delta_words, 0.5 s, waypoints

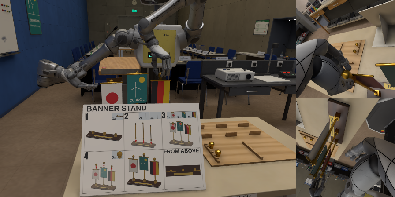R -299 216 1041, 94 -33 -9, 34 93 16, 104, tips 9 -10 133, 25 112 135, 7 113 135, -11 113 131. L 64 199 1035, 1 100 0, -76 1 65, 19, tips 16 -34 134, 25 -68 135, 6 -70 135, -12 -65 131. Base. Camera 509, 1 31 95, 100 -2 0

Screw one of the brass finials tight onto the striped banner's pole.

L near 5 ccw 30 open 12t499508500i500495500m500494499r500490500 B500500500
